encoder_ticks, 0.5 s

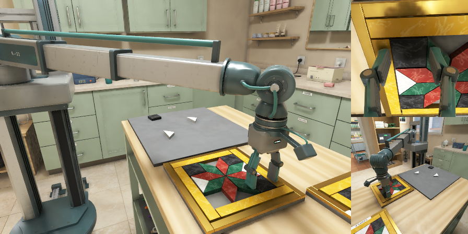R joints -42 86 261 262 0 -86 42, 776 657 36, -1 0 -100, 0 -100 0, 54. Torso joints 671. Base. Camera 1094 316 346, -88 34 -33, 37 93 -3
1569,3021,261,262,2052,1070,2528,54,671,0,0,2048

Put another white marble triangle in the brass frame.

1547,3048,247,248,2052,1043,2544,50,671,0,0,2048
